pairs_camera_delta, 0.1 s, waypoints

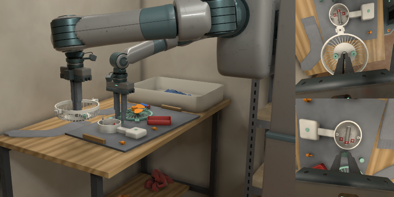R -123 84 1760, 0 97 25, -80 -15 58, 25. L -279 39 1534, 0 97 24, 80 15 -59, 5. Base. Camera 569, 0 -97 -25

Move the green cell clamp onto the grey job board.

R: position x=-1 y=+10 z=+2 rotation rx=+0.0 ry=+0.0 rz=+0.4 grip=-25 | L: position x=+0 y=+0 z=+0 rotation rx=-0.1 ry=+0.1 rz=+0.1 grip=-5 | base forward=-1 left=-1 turn_left=+0.0
